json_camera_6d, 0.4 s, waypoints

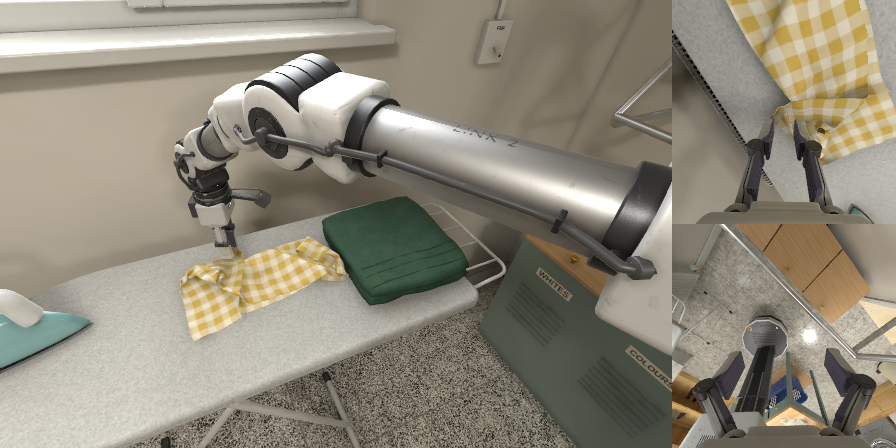R 890 -128 413, -4 76 64, 94 26 -24, 96. L -228 47 756, 2 76 64, 0 64 -76, 26. Camera 1461, 4 -76 -64
{"right": {"position": [0.890, -0.128, 0.413], "rotation": [0.352, -0.591, 0.726, 0.935, 0.257, -0.244], "gripper": 0.096}, "left": {"position": [-0.228, 0.047, 0.756], "rotation": [1.000, -0.017, -0.012, 0.002, 0.644, -0.765], "gripper": 0.026}}

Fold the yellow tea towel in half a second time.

{"right": {"position": [0.889, -0.128, 0.413], "rotation": [0.352, -0.591, 0.726, 0.935, 0.257, -0.244], "gripper": 0.096}, "left": {"position": [-0.225, 0.068, 0.780], "rotation": [1.000, -0.002, 0.002, 0.003, 0.644, -0.765], "gripper": 0.026}}
